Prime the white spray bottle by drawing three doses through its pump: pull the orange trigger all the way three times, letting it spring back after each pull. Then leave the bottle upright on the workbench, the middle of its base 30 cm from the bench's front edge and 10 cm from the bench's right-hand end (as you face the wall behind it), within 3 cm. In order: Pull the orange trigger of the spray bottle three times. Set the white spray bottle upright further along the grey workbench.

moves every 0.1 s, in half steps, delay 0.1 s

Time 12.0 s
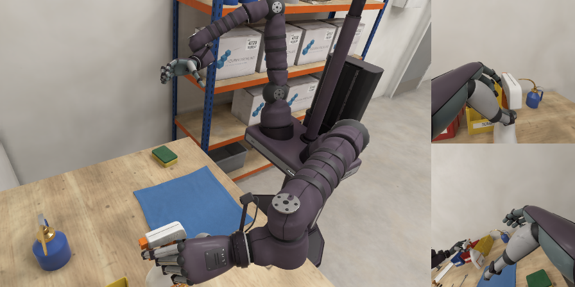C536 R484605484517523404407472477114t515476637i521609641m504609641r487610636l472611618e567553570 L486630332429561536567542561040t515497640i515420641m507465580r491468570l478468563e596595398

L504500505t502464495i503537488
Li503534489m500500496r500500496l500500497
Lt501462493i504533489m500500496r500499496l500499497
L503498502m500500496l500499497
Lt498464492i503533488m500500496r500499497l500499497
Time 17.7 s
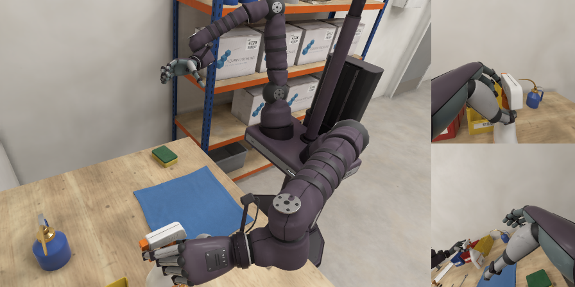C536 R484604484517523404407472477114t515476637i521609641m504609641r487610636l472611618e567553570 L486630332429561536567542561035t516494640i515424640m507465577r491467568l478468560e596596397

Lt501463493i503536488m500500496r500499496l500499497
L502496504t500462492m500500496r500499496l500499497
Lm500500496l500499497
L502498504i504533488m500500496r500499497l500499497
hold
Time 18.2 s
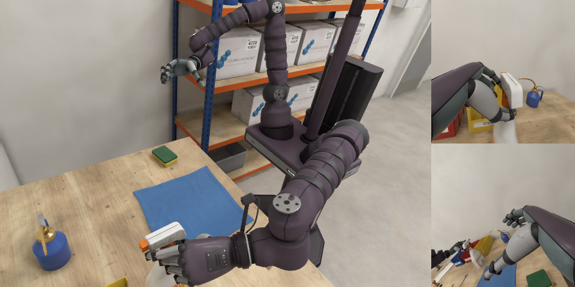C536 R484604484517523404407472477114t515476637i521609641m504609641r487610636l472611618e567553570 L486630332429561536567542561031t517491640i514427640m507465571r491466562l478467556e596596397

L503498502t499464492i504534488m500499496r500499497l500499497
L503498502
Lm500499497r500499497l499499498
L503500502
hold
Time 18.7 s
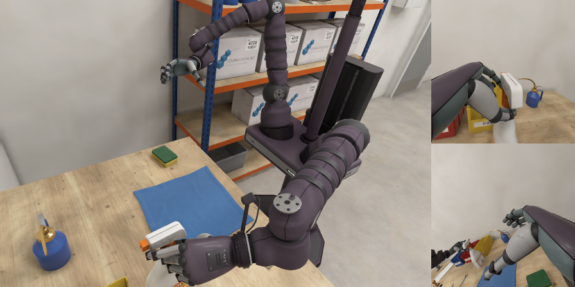C536 R484604484517523404407472477114t515476637i521609641m504609641r487610636l472611618e567553570 L486630332429561536567542561031t517491640i514426640m507463566r491464558l477465552e597595397

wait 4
Lt498465492m500499500r500499500l500499500
hold
hold
Lt498482498i502518496
L501498498t500500501i500501500m500501500r500501500l500501500
L501498496t500502500i500498500
L501498496t500503500i500499500
L499500497t499508499i500496499m500501503r500501503l500501502
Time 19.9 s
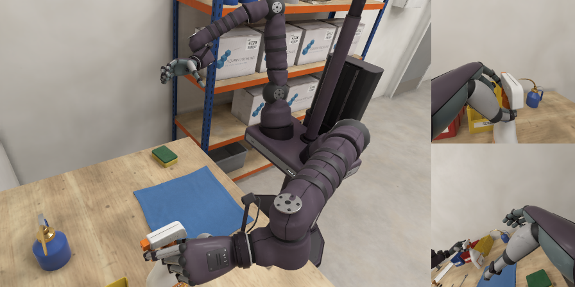C536 R484604484517523404407472477114t515476637i521609641m504609641r487610636l472611618e567553570 L486630332429561536567542561039t518495640i514418641m507463566r491464558l477465552e596596397

L499496497500498500500t498512499i501493499m500501507r500502506l501502505
L504494501503488499500t498510499i502492499m500500509r500502506l501503507
L511492502506478499500t499503500i502496500m500500508r500501507l501502507
L517494507508468498500t499499500i500500501m500501507r500501506l500501505e524432533
L522496507509462497500r500501505
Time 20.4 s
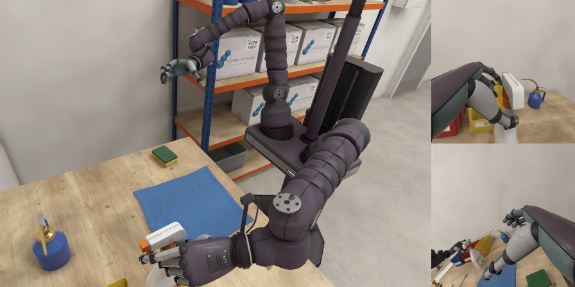C536 R484604484517523404407472477114t515476637i521609641m504609641r487610636l472611618e568553570 L487630331427560532563541566053t515505639i515411640m507464576r491467566l478468560e599591399

L522496510509460497500t500499500r500501503
L524494511511458495500i500501500l500500501
L524492514512458496500
L523490515513458494500
L524488518515458496500
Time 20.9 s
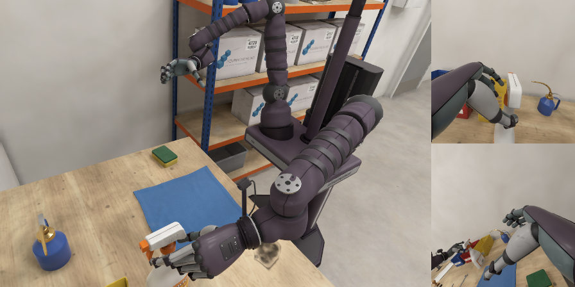C536 R484604484517523404407472477114t515476637i521609641m504609641r487610636l472611618e568553570 L490629332422560516544534583050t515504639i515413641m507465579r491468570l478468563e604578407

L524486518515460496500
L519486515511472498500
L512490510507484497500
hold
hold
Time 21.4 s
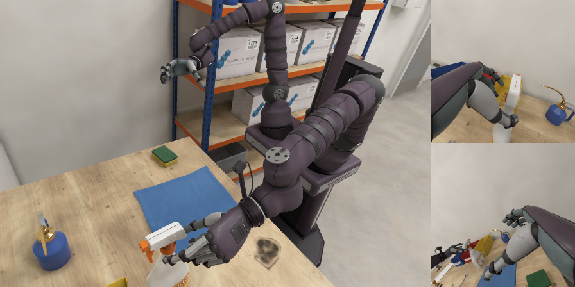C536 R484604484517523404407472477114t515476637i521609641m504609641r487610636l472611618e568553570 L493627334421561505526526593050t515504639i515413641m507465579r491468570l478468563e603571416

hold
L502498501
hold
L502498501500498500500t500495500i500505500
L503496509504486501500
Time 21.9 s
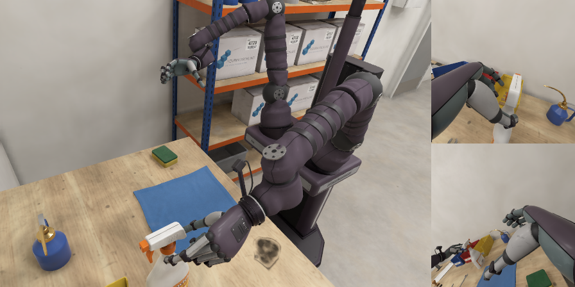C536 R484605484517523404407472477114t515476637i521609641m504609641r487610636l472611618e568553570 L493627334421561505526526593049t515503639i515414641m507465579r491468570l478468563e603571416

L507492519510472499500i500505500
L507488526513464499500t500496500i500505500
L507482526513460499500i500505500
L507476522512456501500t500497500i500505500e375516660
L507470519513454502500t500497500i500505500
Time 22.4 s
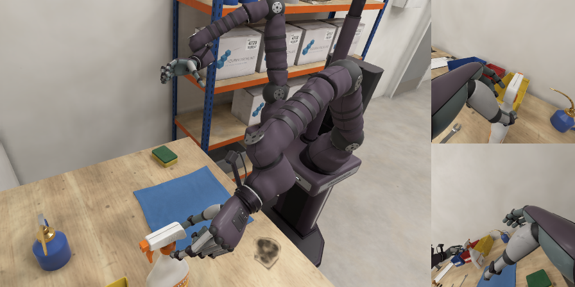C536 R484604484517523404407472477114t515476637i521609641m504609641r487610636l472611618e568553570 L494627337422562492503517599037t515496639i515423641m507465579r491468570l478468563e589568435

L501464517512452503500t500498500i500505500
L495462516511450505500t500498500i500505500
L488464511510450507500t500498500i500505500
L481470507512450508500t500497500i500505500
L478478500512452508500t500496500i500506500
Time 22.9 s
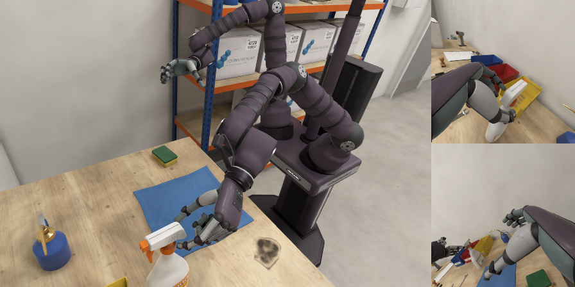C536 R483605484517523404407472477114t515476637i521609641m504609641r487610636l472611618e567553570 L493622338425562475475508596030t515493640i515430641m507465579r491468570l478468563e564587461

L476486496513454506500t500496500i500506500
L478494493511460505500t500496500i500506500
L482496491509468504500t500497500i500506500
L488498490505476503500t500496500i500506500
Lt500496500i500501500
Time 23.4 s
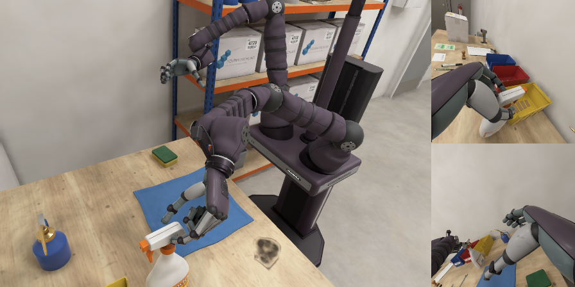C536 R483605484517523404407472477114t515476637i521609641m504609641r487610636l472611618e568553570 L489621336432562461451501587020t515487640i515439641m507465579r491468570l478468563e555605461

Lt500495500
L501498498t500495500
Lt500495500
L503496499t500495500
Lt500495500
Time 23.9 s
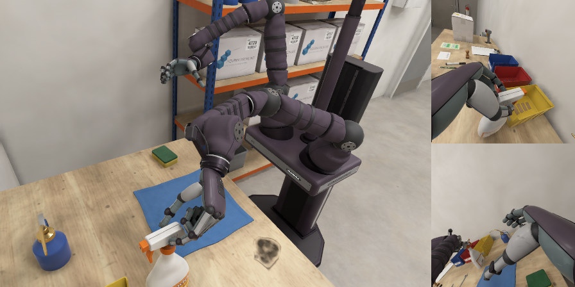C536 R483605484517523404407472477114t515476637i521609641m504609641r487610636l472611618e568553570 L489620335433562459449500586013t515480640i515438641m507465579r491468570l478468563e554607460

Lt499496500
Lt499496500
Lt500496500
Lt500496500
Lt501488497i502515495m500499499r500500499l500500499
Lt503475491i504529487m500500496r500500496l500500497
Lt504464485i505538480
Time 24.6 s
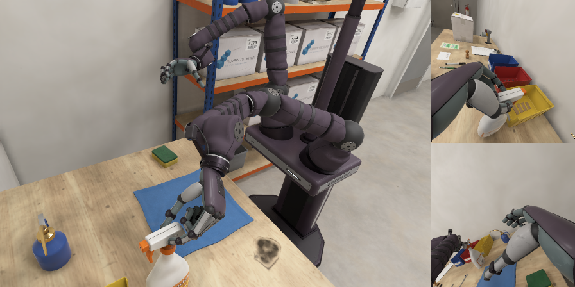C536 R483605484517523404407472477114t515476637i521609641m504609641r487610636l472611618e567553570 L489620335433562459449500586006t515473639i516440640m507465577r491468567l478468561e554607460

Lm500500496r500500496l500500497
Lt503464485m500500496r500499496l500499497
L504494501i504537480m500500496l500499497
Lm500500496r500499497l500499497
L506492499t504465486m500500496r500499497l500499497
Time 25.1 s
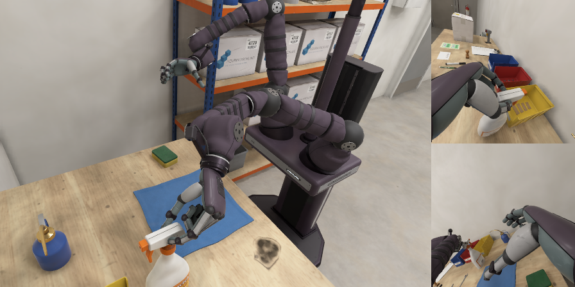C536 R483605484517523404407472477114t515476637i521609641m504609641r487610636l472611618e568553570 L489620335433562459449500586005t515472639i516440640m507465571r491467562l478467556e554607460

hold
Lm500499497r500499497l500499497
L504494501
Lm500498498r500499498l500499498
hold
L504492501m500499499r500498499l499499499
L503482502
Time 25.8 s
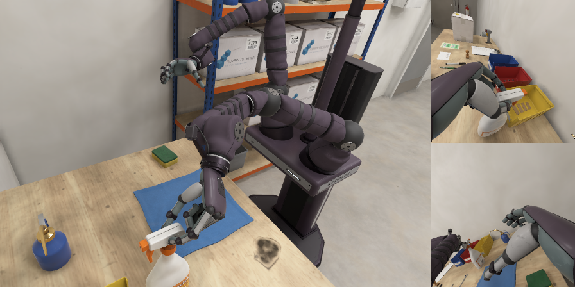C536 R483605484517523404407472477114t515476637i521609641m504609641r487610636l472611618e568553570 L489620335433562460449500586006t514472639i515440640m507463566r491465558l478465552e554607460

L503470502
L503454507
L502448508
L503454509
Lt508465486
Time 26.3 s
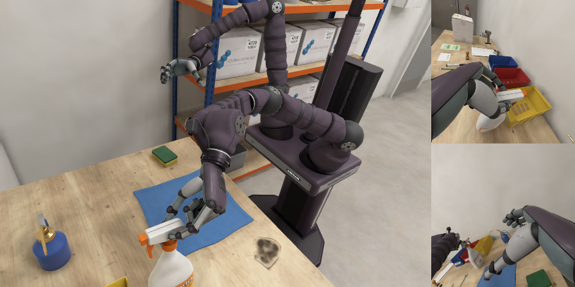C536 R483605484517523404407472477114t515476637i521609641m504609641r487610636l472611618e568553570 L489615336433562459449500586006t512472639i516440640m507463566r491464558l477465552e555604460

hold
hold
hold
L504494501
hold
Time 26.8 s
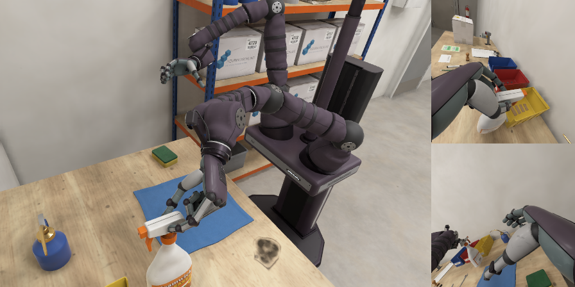C536 R483605484517523404407472477114t515476637i521609641m504609641r487610636l472611618e568553570 L489612336432562460449500586006t513472639i516440640m507463566r491464558l477465552e556603460

L501496506500502500500t508465485
L497498515500504500500
L493498529500506500500
L487498544499510502500e498502532
L478496562499514502500e501498546
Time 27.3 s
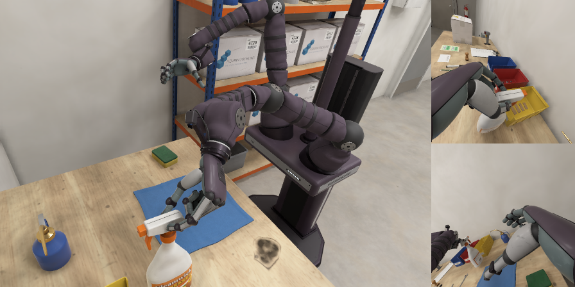C536 R483605484517523404407472477114t515476637i521609641m504609641r487610636l472611618e568553570 L488613339432562461450500587006t513472639i516440640m507463566r491464558l477465552e556603462

L473494578500516500500e504494555
L466494595500520500500
L460494611500524500500t509465485
L454494621500526500500
L452494627500528500500
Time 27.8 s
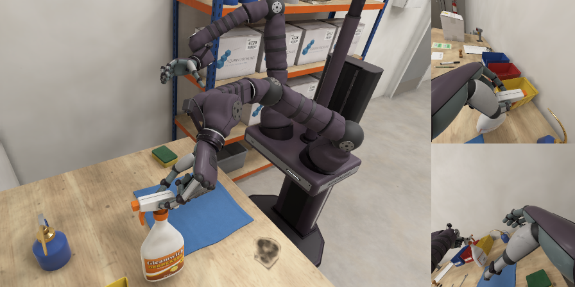C536 R483605484517523404407472477114t515476637i521609641m504609641r487610636l472611618e568553570 L481613356427561470462500592006t513472639i516440641m507463566r491464558l477465552e558600475

L450494630500528500500
L450496630500530500500
L450494630500530500500e525488564
L451494628500530500500e524490559
L451494628500528500500e523492556
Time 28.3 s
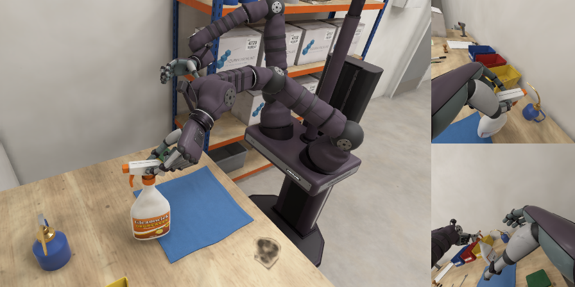C536 R483605484517523404407472477114t515476637i521609641m504609641r487610636l472611618e568553570 L469613384422562486482500598006t515472639i516440640m507463566r491463558l477465552e563597489

L450496630500528500500
L450494630500528500500
L450494630500530500500
L448494629500530500500
L449494627500530500500
